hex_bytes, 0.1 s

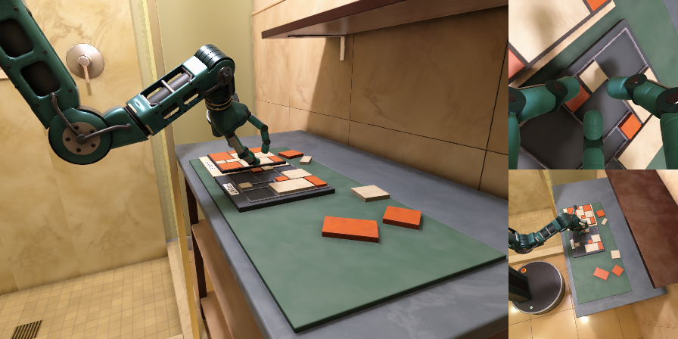R -4 202 731, 52 82 22, 66 -22 -72, 28, tips 0 -22 152, 19 11 153, -19 11 152. Base. Camera 271, -1 31 95, 100 5 0

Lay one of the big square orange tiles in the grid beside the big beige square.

87B7DB83D7EB8547CDA7C8007B980083F8238007C2823800800800800
